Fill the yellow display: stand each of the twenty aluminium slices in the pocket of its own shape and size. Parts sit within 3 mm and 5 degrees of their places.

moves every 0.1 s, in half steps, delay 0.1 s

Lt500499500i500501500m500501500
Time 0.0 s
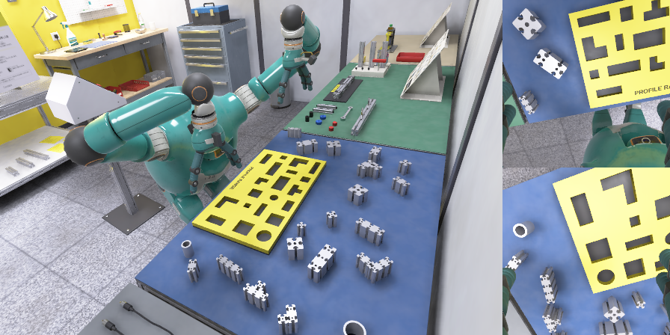C533 R466611415500600500572500570126t500425646i512574647m488574647e396576404 L530592500500600500428500431126t500575645i512426647m488426647e553570562

L510508492t500491500i500509500m500509500
L524518477500496500500t500488500i500512500m500512500
L536530451500490500500t500489500i500511500m500511500e514520466
L542538428500482500500t500492500i500511500m500511500
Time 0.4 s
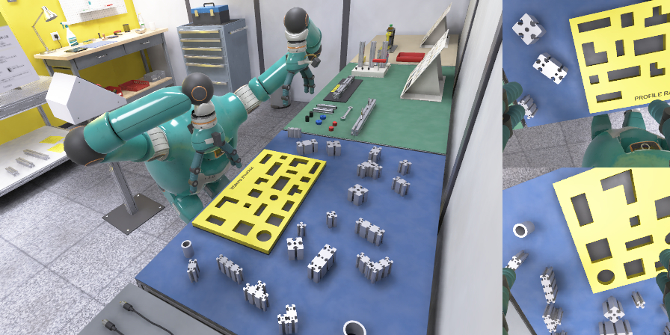C533 R466611415500600500572500570126t500425646i512574647m488574647e396576404 L534594497500600500429500429111t500565646i512436647m488436647e554571561

L545544406500474500500t500494500i500511500m500511500
L546544394500466498500t500494500i500511500m500511500
L551546389499456498500t500494500i500511500m500511500e490504420
L556548392499448498500t500493500i500510500m500510500e483500422
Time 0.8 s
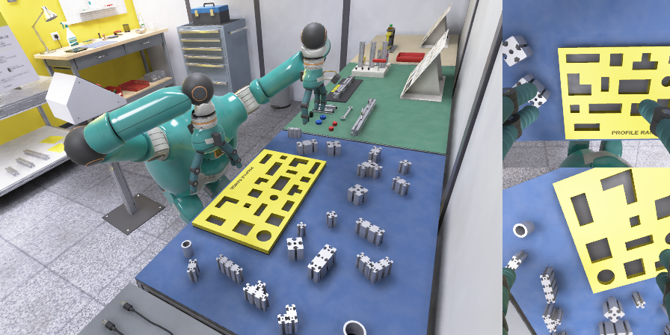C533 R466611415500600500572501570126t500425646i512574647m488574647e396576404 L543604476500600501446500416090t500557646i512449647m488449647e555574546

L569552407499440498500t500492500i500504500m500504500e486508429
L585558426499434498500t500492500i500503500m500503500
L601560456499432498500t500501500i500501500m500501500
L609562489499432498500t500494500i500510499m500510499
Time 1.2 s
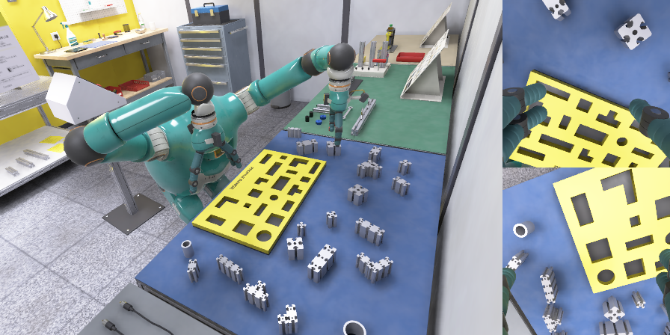C533 R466611415500600500572501570126t500425646i512574647m488574647e396576404 L560616458500600501489501401075t500548646i512456647m488456647e553576530

L609562517497438497500t500498500i500501500m500501500
L606562539499446498500t500496499
L593566549498456500500t500498499
L573570546498466500500
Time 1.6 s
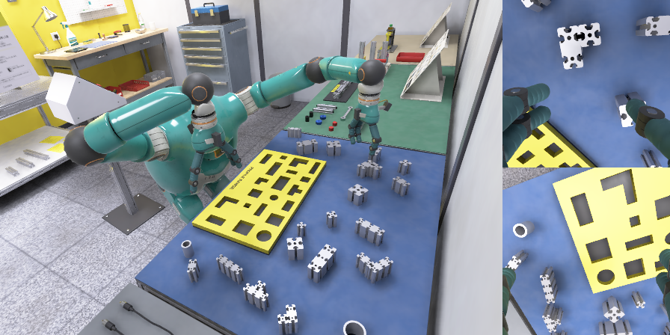C533 R466611415500600500572500570126t500425646i512574647m488574647e396576404 L584631464499600500535500406070t500545645i512458647m488458647e558586533

L548566532500478498500t500499500
L521554515e509514514
L503534503
L500512500
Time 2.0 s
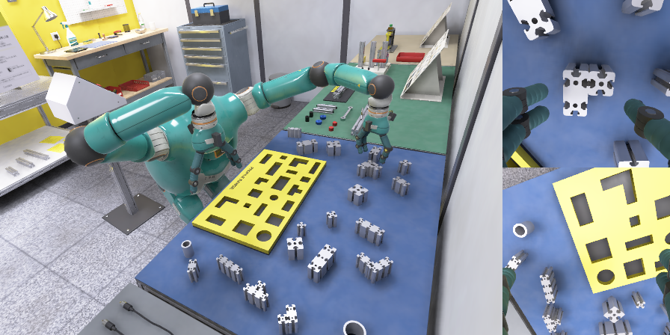C533 R466611415500600500572500570126t500425646i512574647m488574647e396577404 L591642468500600501544500410069t500544645i512458647m488458647e561590536

hold
hold
L500504500
L499522498
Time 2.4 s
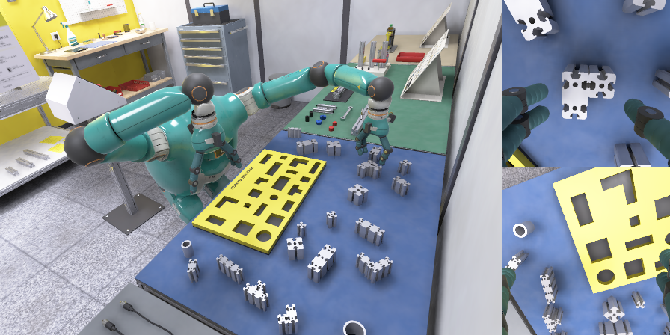C533 R466611415500600500572500570126t500425646i512574647m488574647e396577404 L591643468500600500544500410069t500544645i512458647m488458647e561590537

L497540495500498500500
L497548495
L499546498
L500528500
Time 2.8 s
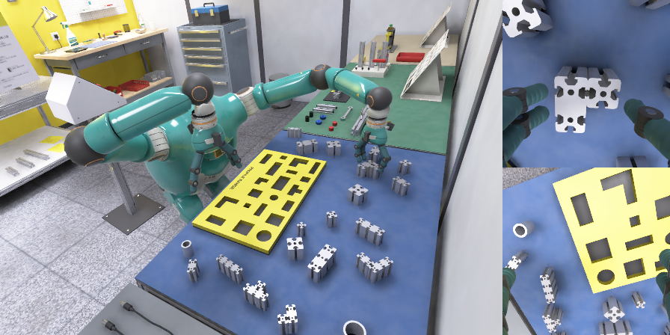C533 R466611415500600500572500570126t500425646i512574647m488574647e396577404 L590651467500600500545500411069t500544645i512458647m488458647e562593537

hold
hold
hold
Lt500492500i500508500m500508500
Lt500498500i500501500m500501500
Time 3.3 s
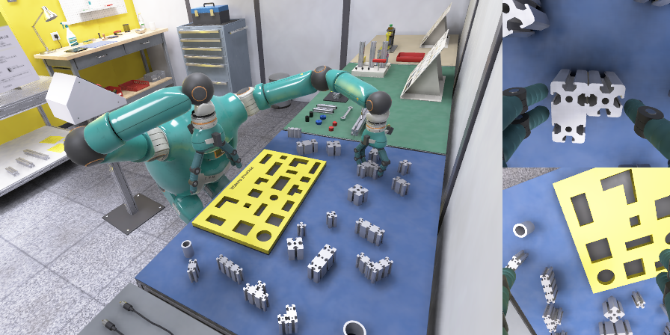C533 R466611415500600500572500570126t500425646i512574647m488574647e396577404 L591654467500600500545500411066t500542645i512459647m488459647e563594537

Lt500493499i500506499m500506499
Lt500495500i500505500m500505500
Li500505500m500505500
Lt500498500i500502500m500502500
Lt500492499i500506499m500506499
Lt500486497i500510498m500510498
L500494500t500484497i500512498m500512498
L498478500t500483497i500513498m500513498
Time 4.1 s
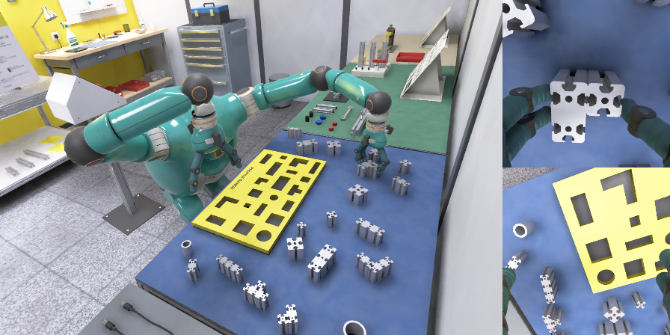C533 R466611415500600500572500570126t500425646i512574647m488574647e396577404 L591654467500600500545500411055t500536645i512464646m488464646e563594537

L484462507500496500500
L461456518500490500500
L436456528500482500500
L413464537500476502500
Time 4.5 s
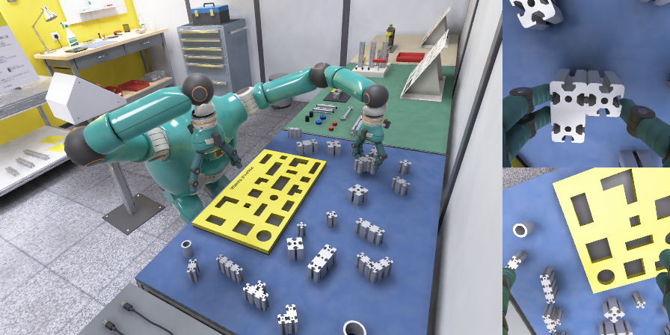C533 R466611415500600500572500570126t500425646i512574647m488574647e396577404 L587647469500600500548500412055t500536645i512464647m488464647e562591540

L400472542500472502500e498474561
L397480546500470502500e495474556
L395486545500470502500e492476550
L395490545501470502500
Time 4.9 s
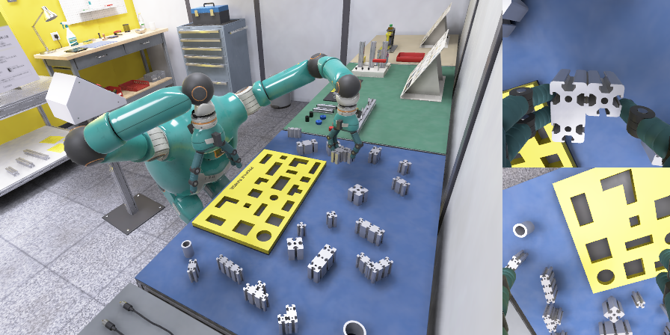C533 R466611415500600500572500570126t500425646i512574647m488574647e396576404 L567641478501600500564499423055t500536645i512464647m488464647e562585553

L395496545501470502500
L395500545501470502500
L404506541501474502500e501504515
L418516534501478502500e504508509
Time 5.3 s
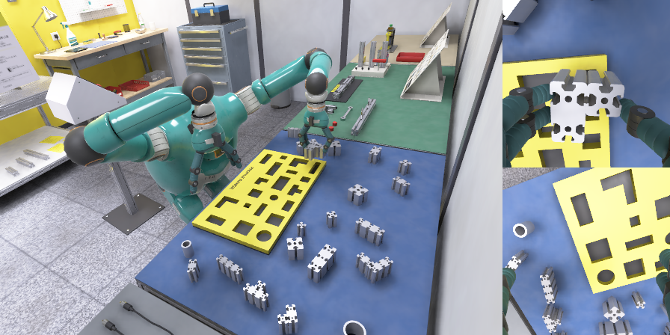C533 R466611415500600500572500570126t500425646i512574647m488574647e396576404 L541640489501600500581499441055t500536645i512464646m488464647e560583562

L445524524501484502500e501504502
L475526511e502504500
L493520503
L500510500
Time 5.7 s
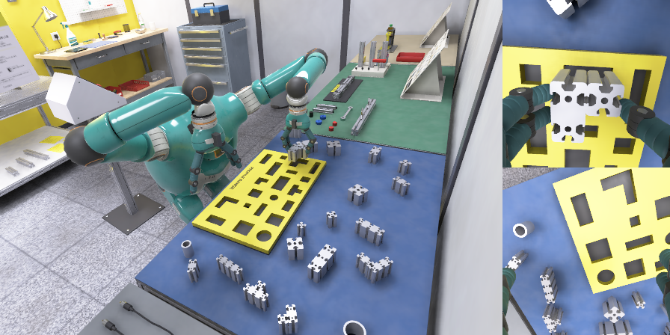C533 R466611415500600500572500570126t500425646i512574647m488574647e396577404 L532644493500600500586500449055t500536645i512464647m488464647e561583562

hold
hold
hold
L500502500
L500506498
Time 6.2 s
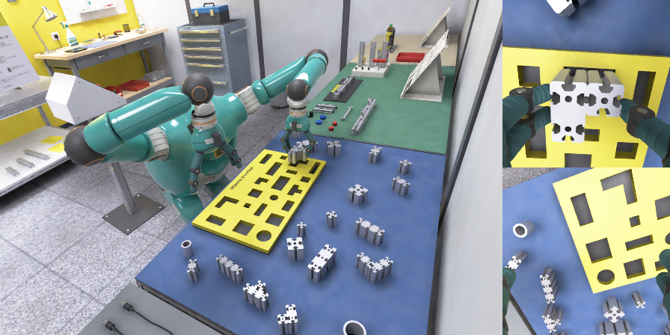C533 R466611415500600500572500570126t500425646i512574647m488574647e396577404 L532645493500600500586500449055t500536645i512464646m488464647e561584562

L503510497
L503512497
L500510498
L500510500
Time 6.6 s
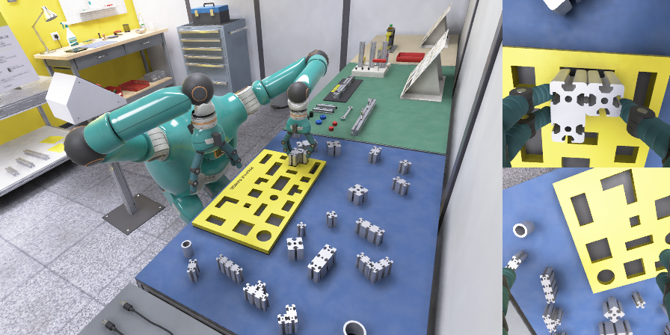C533 R466611415500600500572500570126t500425646i512574647m488574647e396577404 L532648492500600500586500449055t500536645i512464646m488464647e561585561

L500510502
L500512500
L500512500
L500510500
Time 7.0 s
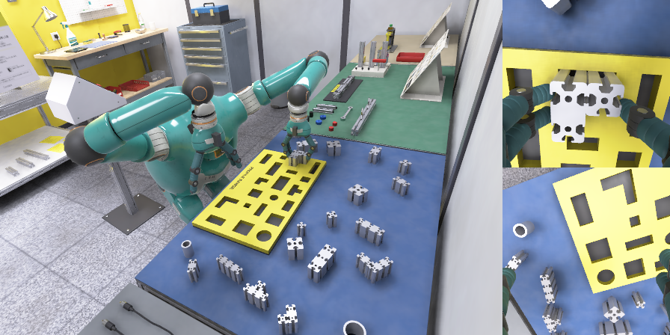C533 R466611415500600500572500570126t500425646i512574647m488574647e396577404 L532650492500600500586500449055t500536645i512464647m488464647e562586561

L500510500
L500510500
hold
L500500500
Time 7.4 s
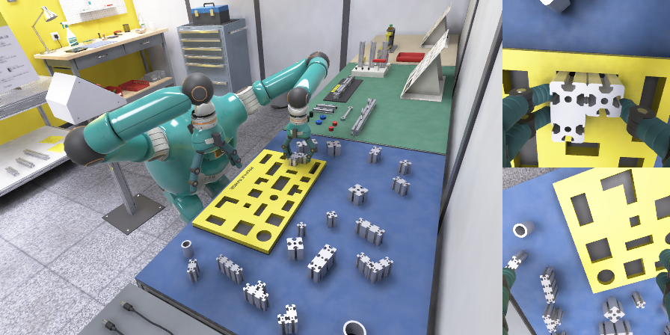C533 R466611415500600500572500570126t500425646i512574647m488574647e396576404 L532652492500600500586500449055t500536645i512464646m488464647e562586560

hold
L500500500
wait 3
R498502500500498500500t500501500i500499500m500499500 Lt500485497
R490508491500486500500t500509500i500491500m500491500 Lt500493499i500506499m500506499
R479512485500472500500t500512500i500488500m500488500 L500498500t500501500i500499500m500499500
R474514481500452500500t500511499i500489499m500489499 Lt500502500i500498500m500498500
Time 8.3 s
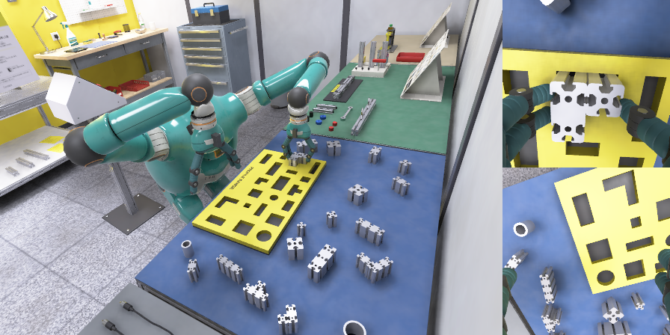C533 R464612413500600500567500575120t500431646i512568647m488568647e394578404 L532652492500600500586500449056t500536645i512464646m488464647e562586560

R474514481500436500500t500508499i500490499m500490499 L500494500t500502500i500497500m500497500
R474514481500426500500t500506500i500489500m500489500 L500484500t500503500i500496500m500496500
R475512482500418500500t500506500i500488500m500488500 L500470500t500505500i500496500m500496500
R479510485500416500500t500506500i500488500m500488500e480512499 L502446500t500504500m500498500
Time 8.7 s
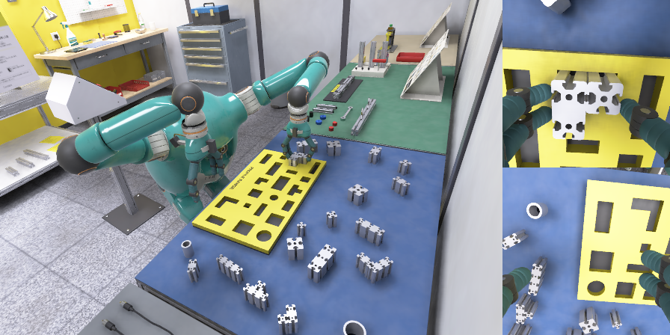C533 R459615409500600500523500597095t500442646i512554647m488554647e388583402 L532649492500600500586500449063t500540645i512460647m488460647e561585561

R481510485500416500500t500507500i500488500m500488500e479508501 L504422501t500502500i500499500m500499500
R482508488498416500500t500508500i500488500m500488500 L507398506500494500500e491480510
R482508488498416500500t500509500i500488500m500488500 L515384514500490500500e491482512
R482510488500414502500t500509500i500488500m500488500 L531386526500482500500
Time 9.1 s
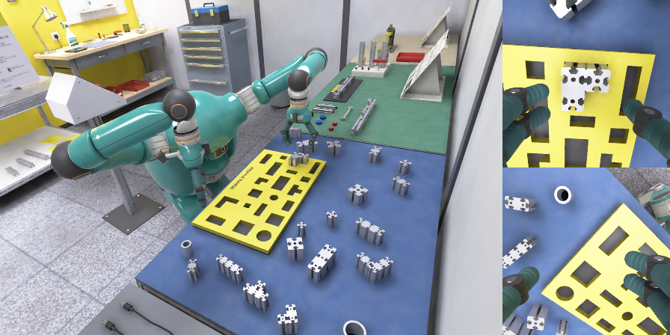C533 R455617407500600500469500595075t500449646i512541647m488541647e385584402 L533634493500600500587500450067t500543645i512459647m488459647e560582563

R482510488500416500500t500509500i500488500m500488500 L545396537500474500500
R484510488500416500500t500509500i500495500m500495500 L556428550500470500500
R484508488500416500500t500512500i500495500m500495500 L563460556502470500500
R486508489500416500500t500512500i500497500m500497500 L556484548502478499500
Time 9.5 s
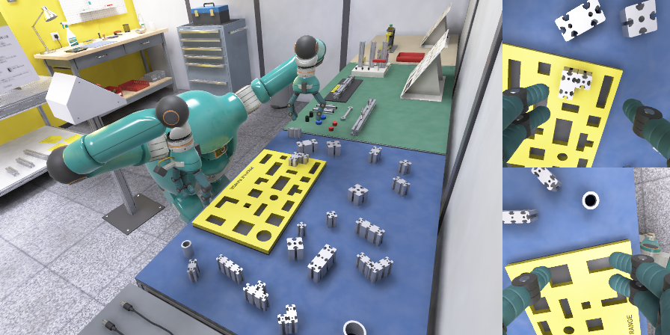C533 R451619404500600500419500558051t500460646i512528647m488528647e382587402 L542613501500600499594500466067t500543645i512459647m488459647e558580570

R486510489500416500500t500505500i500499500m500499500 L539498534502490499500
R484512490500416500500t500508498i500491498m500491498 L519504517
R484512490498416500500t500504500i500499500m500499500e485504505 L507502504500498500500
R486510490498416500500t500508498i500495499m500495499e484500507
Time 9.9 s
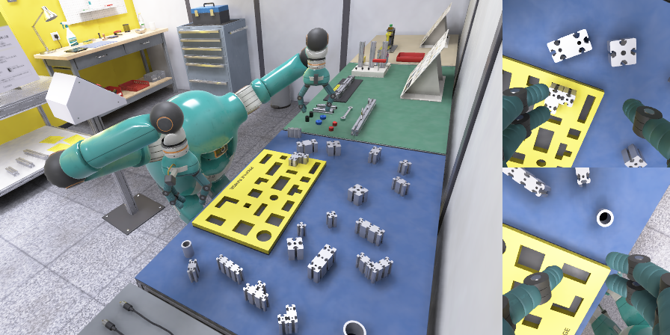C533 R448621401500600500400500491033t500472645i512522646m488522646e377590402 L550611509500600500597500476067t500543645i512459647m488459647e558583577

R486510490500416500500t500516495i500490497m500490497
R486514489500416502500t500500501i500502501m500502501 L498500500
R486514489500416500500
R486514490500416500500
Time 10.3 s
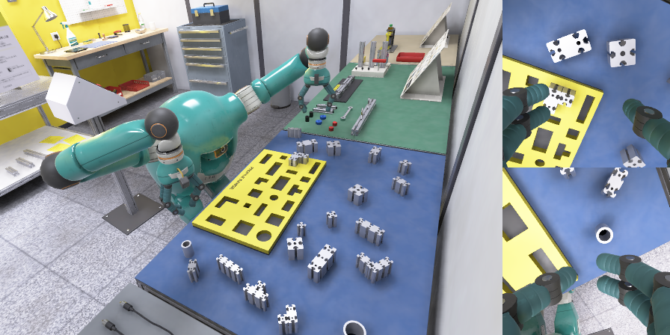C533 R445624399500600500425500434022t500480644i512519646m488519646e374592403 L550611508500600500597500477067t500543645i512459647m488459647e558583577

R486516490500416500500t500496501
R488520491500414500500
R488522491500414500500i500501500m500501500
R488524491498416500500
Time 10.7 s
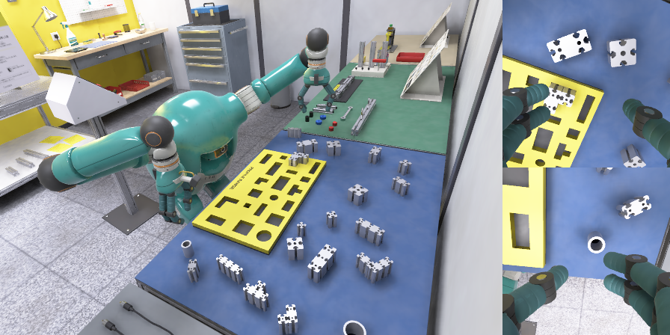C533 R442628397500600500479500402032t500474646i512524647m488524647e371594404 L550611508500600500597500477067t500543645i512459647m488459647e558583577

R486530490500418500500
R488540491500422500500
R491550494500434500500
R495550497500458500500
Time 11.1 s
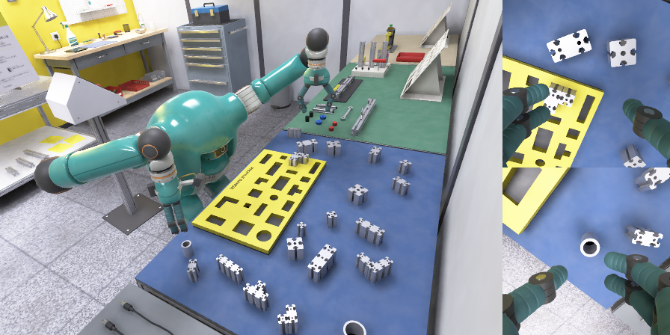C533 R440634395500600500531500405033t500474646i512524647m488524647e368595405 L550611508500600500597500477067t500543645i512459647m488459647e558583577

R496542499500484500500
R498524500
R500508500
R500502500500500500500
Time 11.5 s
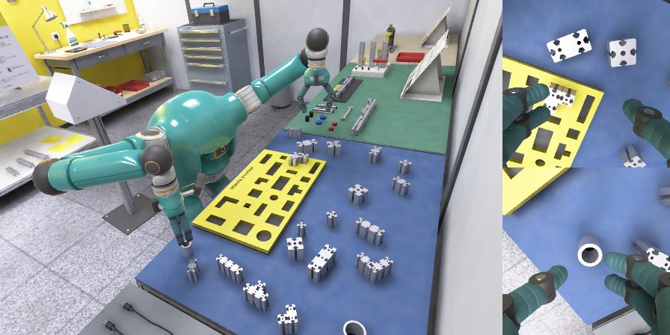C533 R439643395500600500548500412033t500474646i512524647m488524647e366596406 L550611508500600500597500477067t500543645i512459647m488459647e558583577

hold
R500504500
R504520499
R506538499
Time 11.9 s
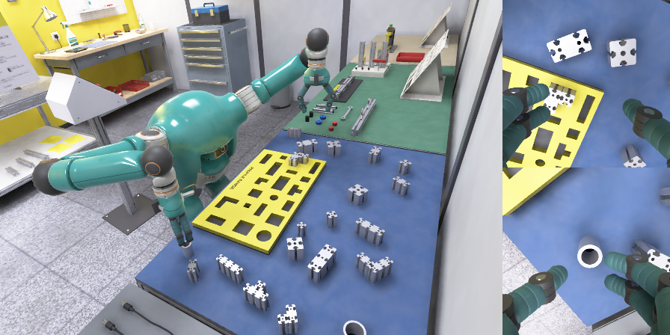C533 R439645395500600500548500412033t500474646i512524647m488524647e366597406 L550611508500600500597500477067t500543645i512459647m488459647e558583577

R504548499
R502546500
R500528500
hold
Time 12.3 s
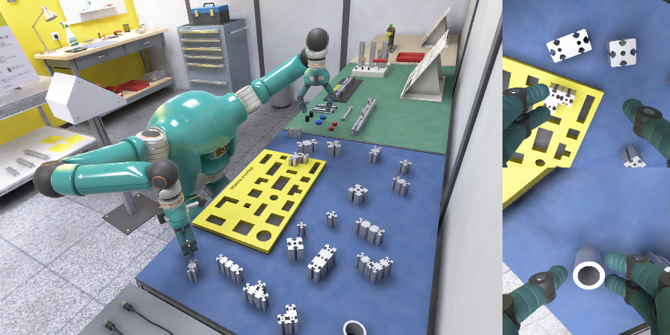C533 R440654395500600500548500412033t500474646i512524647m488524647e366598405 L550611508500600500597500477067t500543645i512459647m488459647e558583577

hold
hold
Rt500509500i500494500m500494500
Rt500511500
Rt500506500i500494500m500494500
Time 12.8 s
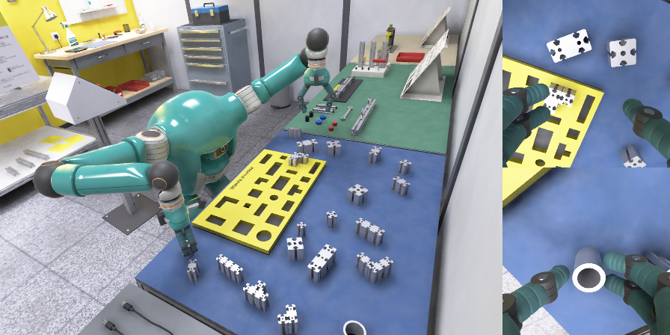C533 R440654394500600500548500412023t500481646i512521647m488521647e366598405 L550611508500600500597500477067t500543645i512459647m488459647e558583577

Ri500497500m500494500
Rt500504498i500496499m500497499
Rt500511496i500493498m500494498
Rt500517493i500489496m500491496
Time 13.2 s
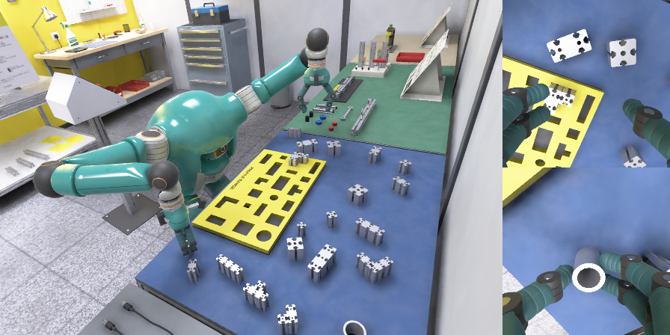C533 R440654394500600500548500412021t500481646i512520647m488519647e366598405 L550611508500600500597500477067t500543645i512459647m488459647e558583577

Rt500517493i500488495m500489495
R500492500i500487495m500488495
R502478500t500515494m500488496
R516464512500496500500
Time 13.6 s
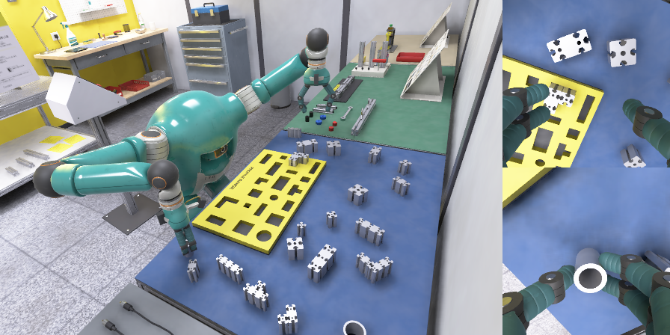C533 R440652394500600500548500412018t500483645i512519647m488518646e366598405 L550611508500600500597500477067t500543645i512459647m488459647e558583577

R539458528500490500500
R561460545500486500500
R580468560500482500500
R591476569500478500500e598496468
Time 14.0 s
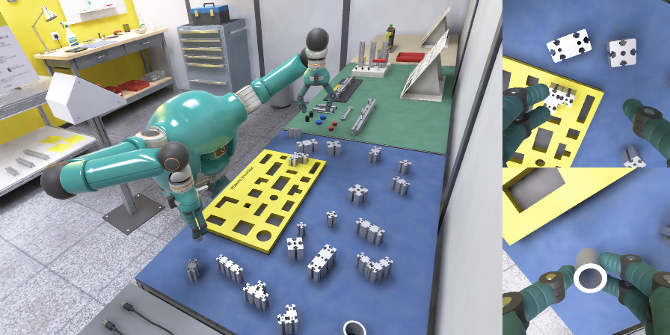C533 R449644402500600500555500416018t500483645i512519647m488518646e373597402 L550611508500600500597500477067t500543645i512459647m488459647e558583577

R594482571500478500500e609492474
R594486571502478500500e611490483
R594490571502478500500e613490492
R595492570500478498500
